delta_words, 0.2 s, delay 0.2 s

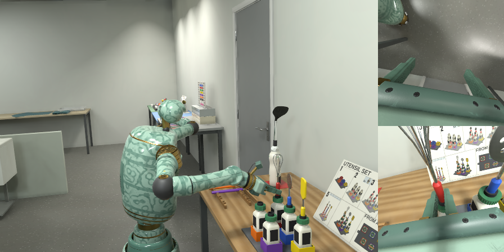R 347 523 1379, 90 41 17, 18 0 -98, 15. L -192 537 2493, 0 100 0, -18 0 98, 110. Base. Camera 1502, -1 16 99, 100 5 0

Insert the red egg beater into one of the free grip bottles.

R down 1 open 23 L right 0 B500500500
